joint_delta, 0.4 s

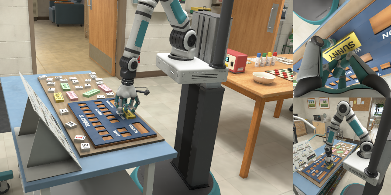R joints -24 30 131 -1 17 17, 407 155 45, 1 0 -100, 99 14 1, 36, tips 0 -38 147, -20 7 93, 11 16 147, -11 16 147, 13 4 122. Torso joints 698. Base. Camera 806 1489 684, -33 -87 -37, -94 33 7

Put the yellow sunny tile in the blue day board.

R500500501498498502512t500489499i500500500m502503500r497503500l501501498 B500500500
